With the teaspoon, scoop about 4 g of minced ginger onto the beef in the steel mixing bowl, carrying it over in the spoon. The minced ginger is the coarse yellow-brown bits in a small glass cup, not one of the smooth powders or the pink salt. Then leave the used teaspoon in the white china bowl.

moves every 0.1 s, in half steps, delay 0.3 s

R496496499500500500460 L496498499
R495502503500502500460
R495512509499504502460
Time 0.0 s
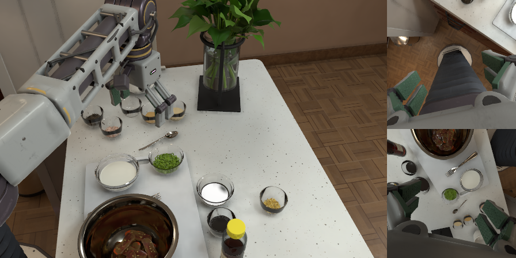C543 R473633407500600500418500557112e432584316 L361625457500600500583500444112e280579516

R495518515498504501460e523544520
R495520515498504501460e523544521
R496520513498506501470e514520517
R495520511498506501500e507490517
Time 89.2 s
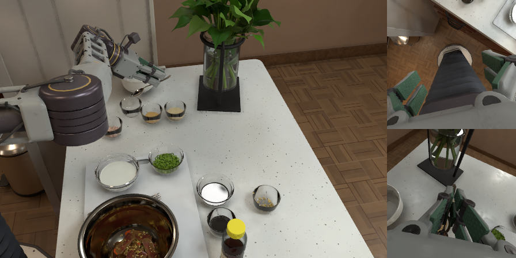C543 R472667487571565526534500406006e448604374 L361625458499600500583501444112e281579515

R458492548e486498546
R485494514e492496519
R497500497500498500500e499504502
Re499508502
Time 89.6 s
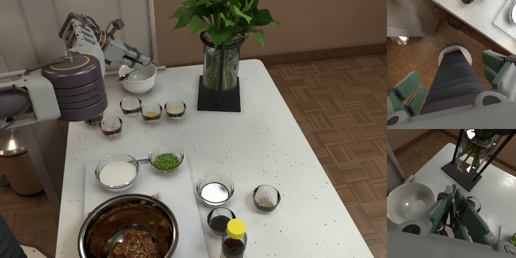C543 R460665504568566533543500410006e445604389 L361624458499600500583500444112e281579515

R501490498
hold
hold
hold
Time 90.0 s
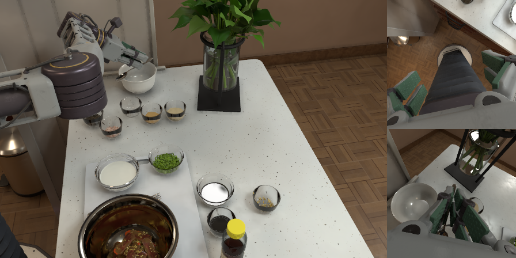C543 R459665505568566533544500410006e444604391 L361624457500600500583500444112e281579515

R496496499
hold
hold
hold
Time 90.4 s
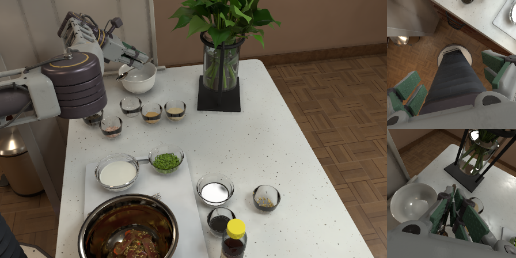C543 R459665505568566533544500410006e444604391 L361625458499600500583500444112e281579515

hold
R506500535504498495500
R516502572505496491500
R519506589505496489500
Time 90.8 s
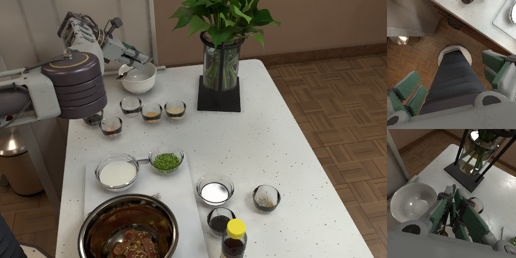C543 R459665505568566533544500410006e444604391 L361625457499600500583500444112e281579515

R516508586506494487500
R508514571508494488500e466518563
R497524551507494490500e470522552
R489534536507496490500e471530541
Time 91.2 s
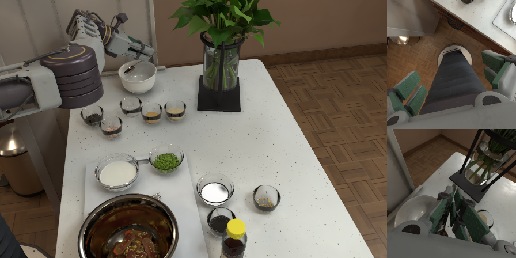C543 R464667520571560536546500411006e441606401 L361625458499600500583500444112e281579515

R486540525507496492500e475530536
R486544512504496493500
R487550502
R492538500
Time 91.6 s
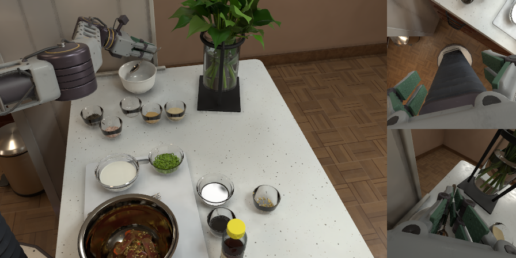C543 R464674531575552541548500413006e433611413 L361624457500600500583500444112e281578515

R492536498
R491530495
R491522495
R492518493
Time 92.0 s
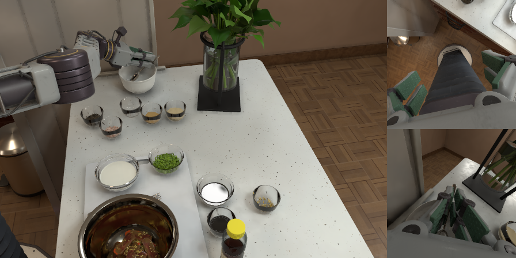C543 R462684532575551542549500413006e432616414 L361624458500600500583500444112e281579515

R492514493
R495508496
R497506497
hold
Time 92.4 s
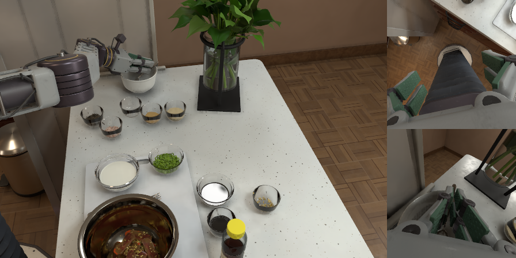C543 R461689531575550543549500413006e431619415 L361624458500600500583500444112e281579515

hold
R499502498
R499498498499500502516
R499496498
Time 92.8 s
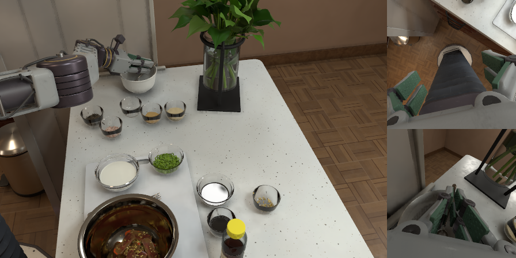C543 R461689531575550543549500413006e431620415 L361624457500600500583500444112e281579515

hold
hold
R495490496
R486476492
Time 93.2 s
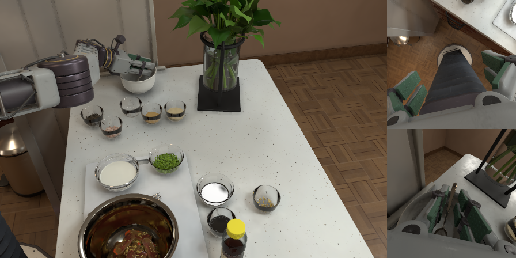C543 R461689531575551543549500413022e431620415 L361625458499600500583500444112e281580515

R477458485
R474446482e511470491
R477442479498502501500
R483436472496504505500
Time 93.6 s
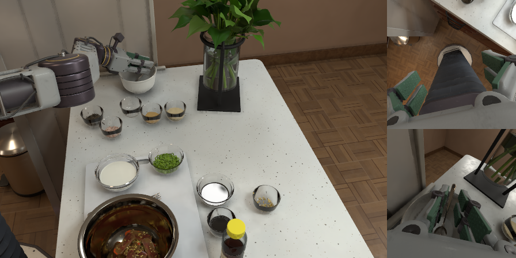C543 R459686530575551543549500413022e432619414 L361625458500600500583500444112e281579515

R491432462495504509500
R504438445493506510500
R512448431492506512500
R518458418492506514500
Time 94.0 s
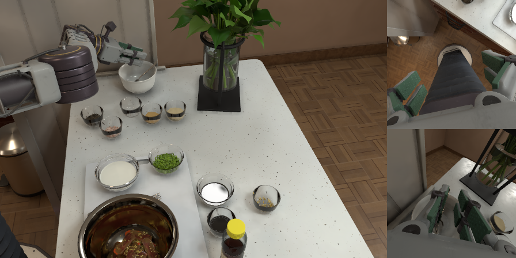C543 R455674525574553541548500412022e436611410 L361625458500600500583500444112e281580515

R520466418492506514500
R512480447493506508500
hold
hold
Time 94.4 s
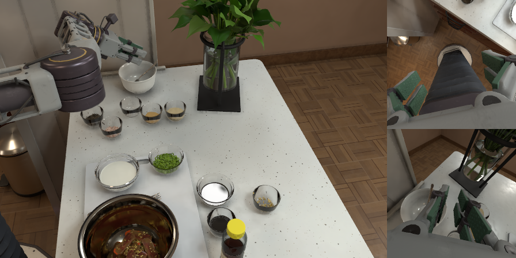C543 R457664509570562536545501411022e442605397 L361625458500600500583500444112e281580515

hold
R498496499500500500500
hold
hold
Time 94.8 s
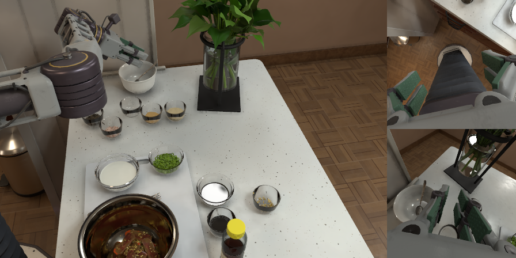C543 R458662505569565533543500410022e444604391 L361625458499600500583500444112e281580515

hold
hold
hold
hold
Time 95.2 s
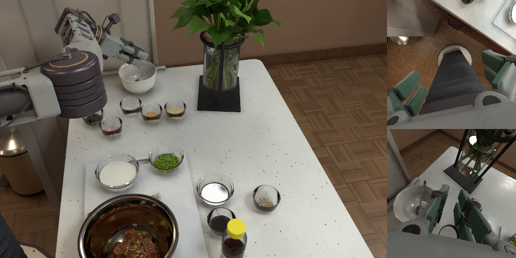C543 R458662505569565533543500410022e444604391 L361624457499600500583500444112e281580515

hold
hold
hold
hold
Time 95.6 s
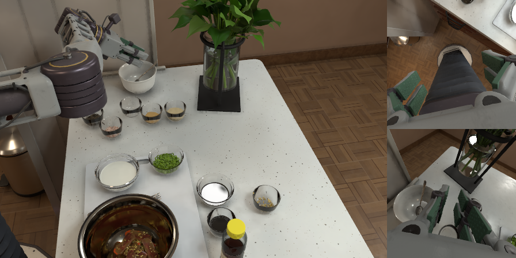C543 R458662505569565533543500410022e444604391 L361625458499600500583500444112e281580515

hold
hold
hold
hold
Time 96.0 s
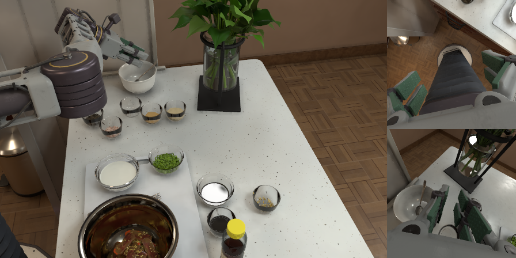C543 R458662505569565533543500410022e444604391 L361625457499600500583500444112e281580515

hold
hold
hold
hold
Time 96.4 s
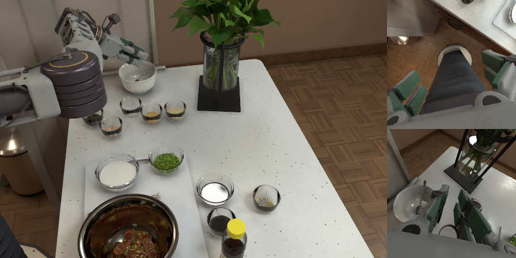C543 R458662505569565533543500410022e444604391 L361625458499600500583500444112e281580515

done
